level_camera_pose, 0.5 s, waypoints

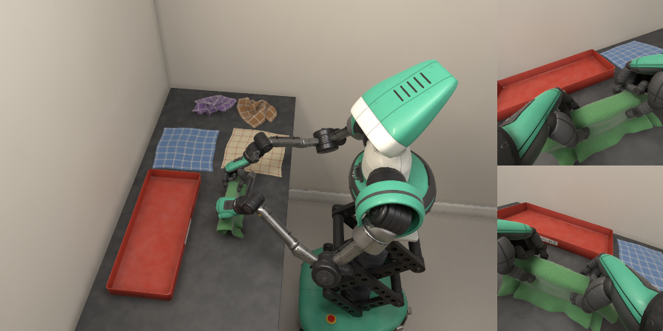R -64 1302 1077, -5 91 -41, -99 0 12, 17, tips 15 24 124, 15 69 126, 6 45 63, -10 43 56, -22 42 51. L -77 1303 978, 6 91 40, 99 -1 -13, 18, tips 15 -25 124, 14 -70 125, 6 -45 63, -10 -43 56, -22 -42 51. Base. Camera 2229, 0 74 68, 100 0 0
R484826519495591459401500512017t500500500i500500500m500500500r500500500l500500500 L481826494506591540599499487018t500500500i500500500m500500500r500500500l500500500 B500500500

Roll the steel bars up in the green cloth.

R482822520495591459401500512003t504537485i506464484l501499501 L479822495506591540599499487003t505464486i507536485r499500500
